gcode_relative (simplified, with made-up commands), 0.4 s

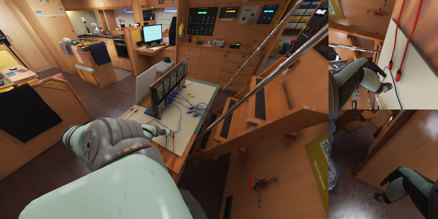R 131 -339 610, 0 0 -100, 99 17 0, 13, tips 13 22 105, 13 57 105, 6 37 62. L 248 466 878, 36 56 -75, -84 54 -1, 10, tips 12 -23 105, 13 -55 105, 5 -37 62. Base. Head 62 42. Camera 45 75 1488, 33 66 -68, 88 -47 -3

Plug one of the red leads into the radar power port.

T2 G91 G1 X-0.3 Y-0.7 Z-3.4
